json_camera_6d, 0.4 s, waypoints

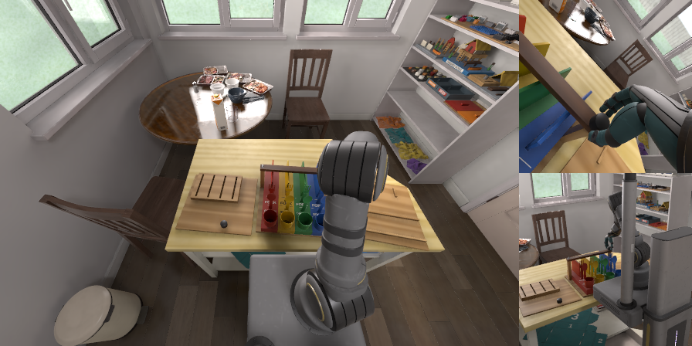R 300 -19 755, 0 63 77, 2 -77 63, 35, tips 12 15 105, 18 63 106, 3 63 105. Base. Head 0 52. Camera 751, 0 -62 -78
{"arm": {"position": [0.300, -0.019, 0.755], "rotation": [-1.000, -0.015, 0.008, 0.017, -0.774, 0.632], "gripper": 0.035, "thumb": [0.012, 0.015, 0.105], "index": [0.018, 0.063, 0.106], "middle": [0.003, 0.063, 0.105]}, "base": [0.000, 0.000, 0.000], "head": [0.002, 0.899]}

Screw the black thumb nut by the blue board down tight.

{"arm": {"position": [0.301, -0.020, 0.756], "rotation": [-0.544, 0.653, -0.527, -0.839, -0.426, 0.338], "gripper": 0.035, "thumb": [0.012, 0.015, 0.105], "index": [0.018, 0.063, 0.106], "middle": [0.003, 0.063, 0.105]}, "base": [0.000, 0.000, 0.000], "head": [0.001, 0.899]}
